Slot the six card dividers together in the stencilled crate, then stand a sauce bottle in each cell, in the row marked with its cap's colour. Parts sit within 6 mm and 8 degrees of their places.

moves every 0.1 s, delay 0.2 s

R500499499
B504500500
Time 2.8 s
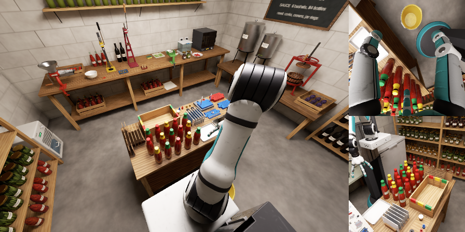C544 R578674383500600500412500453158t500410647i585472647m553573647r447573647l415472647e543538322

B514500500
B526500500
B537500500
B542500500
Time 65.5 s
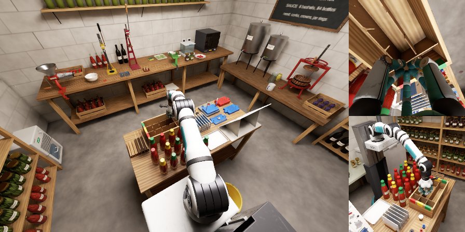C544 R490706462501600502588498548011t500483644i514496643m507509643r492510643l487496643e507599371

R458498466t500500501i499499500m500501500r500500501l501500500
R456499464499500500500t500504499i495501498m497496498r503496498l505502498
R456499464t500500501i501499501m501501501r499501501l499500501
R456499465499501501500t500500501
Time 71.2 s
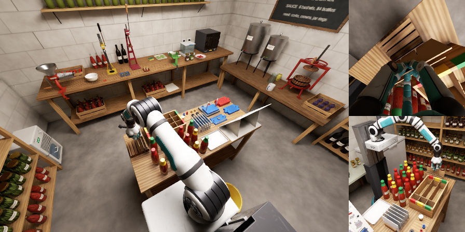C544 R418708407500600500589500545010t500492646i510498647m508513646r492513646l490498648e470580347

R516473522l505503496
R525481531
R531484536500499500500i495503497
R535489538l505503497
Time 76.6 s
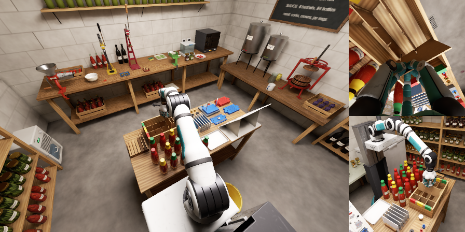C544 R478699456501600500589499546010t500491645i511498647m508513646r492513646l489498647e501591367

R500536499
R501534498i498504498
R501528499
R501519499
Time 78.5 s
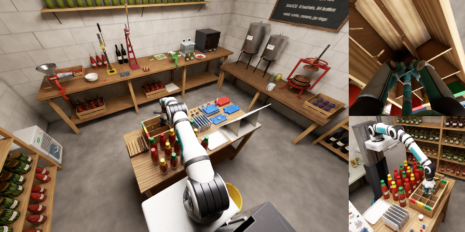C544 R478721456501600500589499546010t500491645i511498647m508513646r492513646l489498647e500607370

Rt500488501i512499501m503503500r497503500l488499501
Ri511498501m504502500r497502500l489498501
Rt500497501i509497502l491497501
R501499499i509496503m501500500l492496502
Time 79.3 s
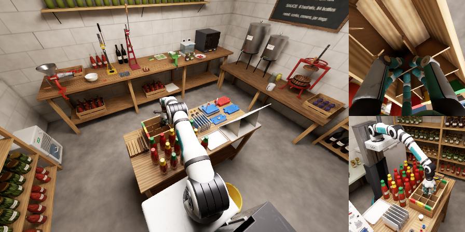C544 R478719456501600500589499546025t500478646i521494646m512516646r489516646l479494646e500605370

R499467497t500507497i488504494m493490494r507490494l512504494
R495468494t500498501i500499501m501501501r499501501l500500501
R488477488t500500503i503499503l498499503
R479488480t500497502i502499502m501502502r499502502l498498502
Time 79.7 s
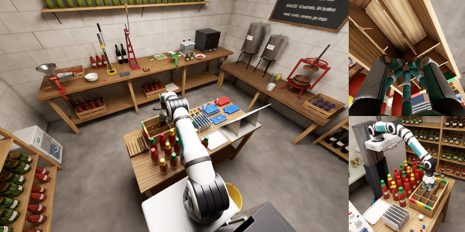C544 R477707455501600501589498546011t500482644i513496643m507510643r493509643l486496643e500595368

R471495473t500505498i493502497m496495497r504495497l507501497
R465498468t500501500i500499500m501502501r499501501l500499500
R463498466t500503499i497500499m499499499r501499499l503501499
R463499466499500501500t500504498i495501497m497496497r503496497l505502497
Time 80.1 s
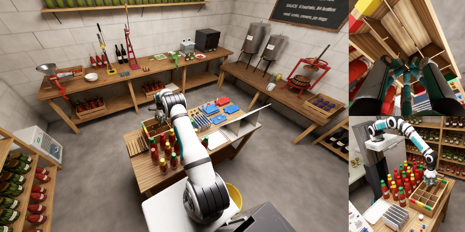C544 R467704447502600501589498546013t500482645i514496645m508511644r492511644l486495645e496588365

R463499466t500499501i503499501m502503501r498503501l497499501
R463499466500501501500t500498502
R462499465i506499503
R462500465m502502502l497499502
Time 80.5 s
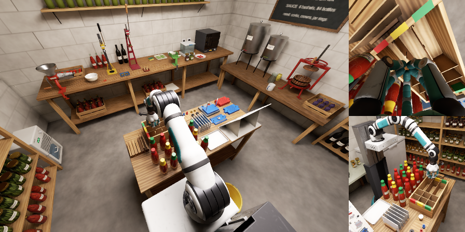C544 R449704431501600500589499546016t500483646i515495645m509513645r491512645l485495645e486580357

R463501466r499501501
R465505468
R468512471499500501500
R476515477
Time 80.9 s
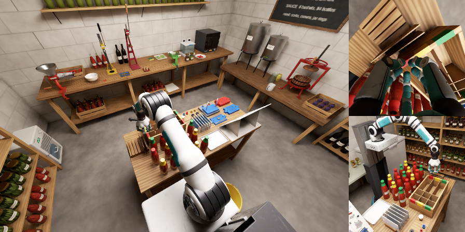C544 R432705417501600501589499545021t500481647i517495646m511515647r489515646l482494647e477578351

R485514484
R492509491
hold
hold
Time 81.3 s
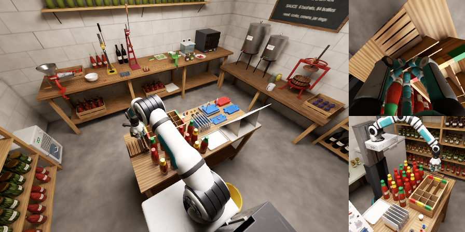C544 R425711410500600500589500545021t500481647i517495646m511515647r489515647l482494647e473580349

R501500500
R501508499
R501516498500499500500
R501518498
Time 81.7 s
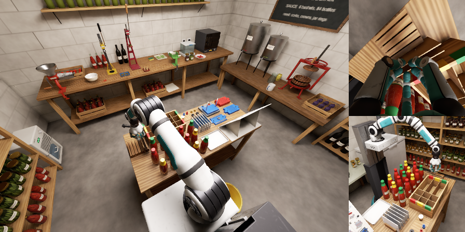C544 R424712409500600500589500545021t500481647i517495646m511515647r489515647l482494647e472581349

R501515499
R501511500
R501508499
hold
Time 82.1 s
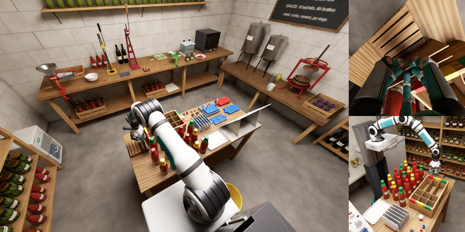C544 R424720409500600500589500546021t500481647i517495646m511515647r489515647l482494647e471587351

hold
Rt500502500i499500500m498499500r501499500l502501500
R502499500t500506500i496501500m497496500r503496500l505502500
Rm497496500l505502500
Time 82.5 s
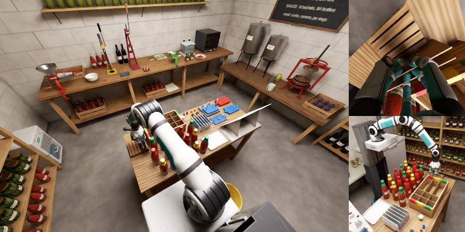C544 R424721409500600500589500546020t500482647i517495646m511515647r489515647l482494647e470588351

Rt500506500i495501500m497495500r503496500l506502500
Rt500506500i495502500m499499500r504495500l506502500
Rt500506500i495502500m500500499r500500499l507503499
Rt500506499i494502499m500500499r500500499l508503499
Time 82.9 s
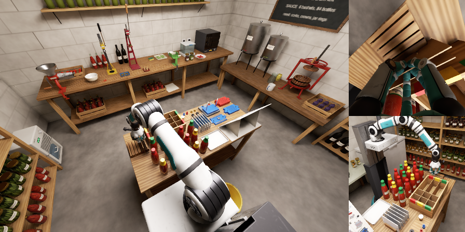C544 R424721409500600500589500546012t500488647i514495647m509512648r491512647l486495648e471588351

Rt500506499i493503499l509504500
Ri492503501l509503500
Ri491502501
Rt500506496i492502494m497494496r503494496l511503493
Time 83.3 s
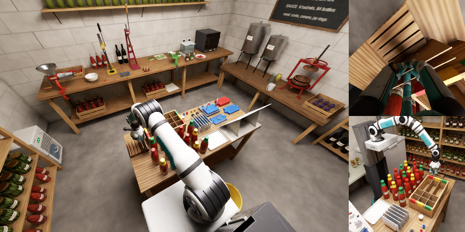C544 R424721409500600500589500546011t500491649i511497649m509514648r491514647l489497651e471588351

hold
Rr503494497
R501498499l509503494
R501491499i493502496
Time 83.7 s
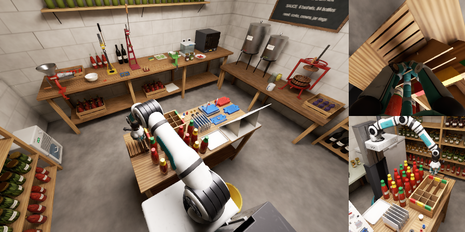C544 R424721409500600500589500546009t500492647i511498648m508513646r492513646l490498650e471588351

R501481500l509503495
R502467500i494502496m497495498
R502456500t500504497l508503495
R502450503
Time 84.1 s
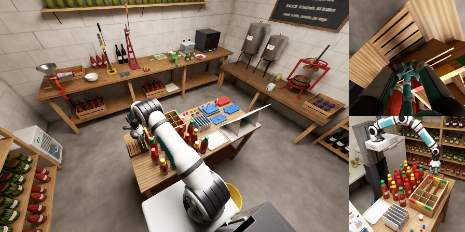C544 R424714409500600500589500546009t500492647i511498648m508513646r492513647l490498650e472583349

R503450505l508504495
R508458513
R512468522
R519478533i495502497l507504496
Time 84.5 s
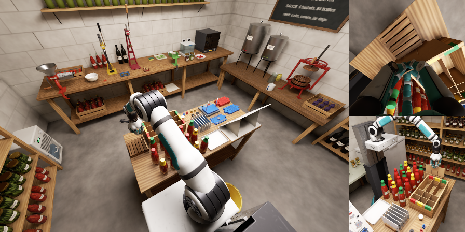C544 R424696411500600500589500546009t500492647i511497648m508513646r492513647l490498649e475573346

R525483540
R532490542i495503497
R536494540
R540497536
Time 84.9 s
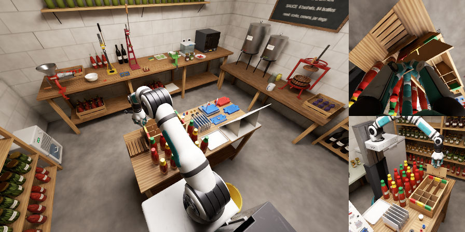C544 R433687425500600500589500546009t500492647i511497648m508513647r492513647l490498649e480573350

R543497533501499500500t500503498l506504496
R544497528t500503497
R543497524l506505496
R536498517
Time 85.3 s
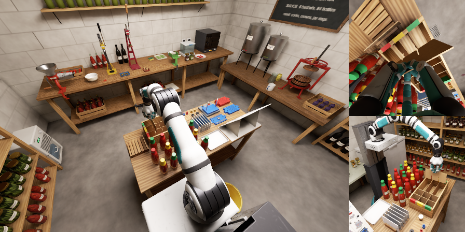C544 R450686440500600500588500547009t500492647i511498648m508513647r492513647l490498649e488577357

R527499511i496503497
R515499505
hold
hold
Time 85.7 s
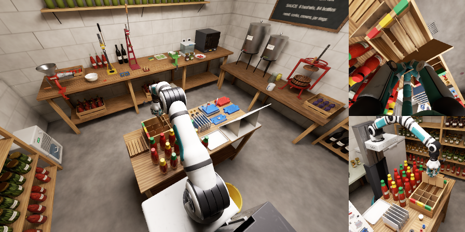C544 R463686447500600500588500547009t500492646i511497647m508513647r492513647l490498649e495578360

hold
Rt500503498l505505496
hold
Rl505505497
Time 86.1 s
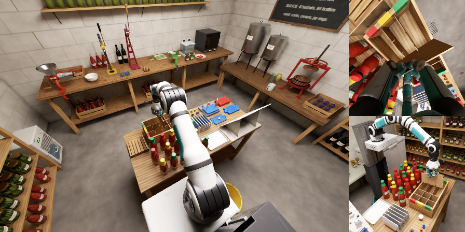C544 R463686447500600500588500547009t500492646i511497647m508513647r492513647l490498649e495578361

hold
hold
hold
hold
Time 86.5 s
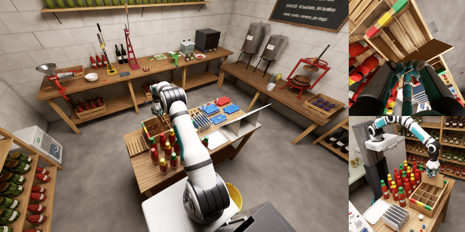C544 R463686447500600500588500547009t500491645i511497647m508513647r492513647l490498649e495578361

Ri497504497
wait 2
Rl505506497
hold
R501500500498500500500
R500505502493501501500
R500509503490501501500
R500511503492500500500l504506497
